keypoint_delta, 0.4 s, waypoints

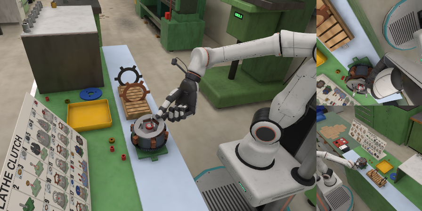R 29 549 680, -71 23 -66, 25 97 6, 0, tips 21 56 176, 24 75 178, 9 64 89, -15 61 79, -31 59 72. Base. Camera 1498, 2 59 81, 100 -4 0

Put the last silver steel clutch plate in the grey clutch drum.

R498492498502520504507527507t508534485i506467483m500500500r500500500l501500500 B500500500
